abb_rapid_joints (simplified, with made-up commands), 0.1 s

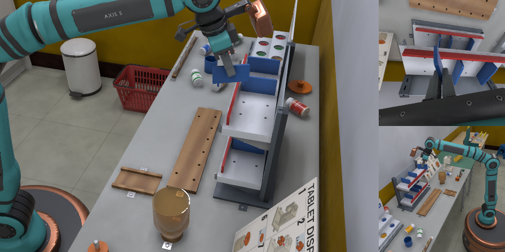R joints -25 4 74 1 80 -3, 695 294 357, 33 16 -93, -46 89 -1, 5. Base. Camera 890 -531 868, -26 72 -64, 93 36 2
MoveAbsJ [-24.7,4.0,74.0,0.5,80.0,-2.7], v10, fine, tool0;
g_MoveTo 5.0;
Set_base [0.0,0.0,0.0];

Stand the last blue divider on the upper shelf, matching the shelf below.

MoveAbsJ [-25.5,9.3,67.9,-3.8,81.8,10.0], v300, fine, tool0;
g_MoveTo 0.0;
Set_base [0.0,0.1,0.0];
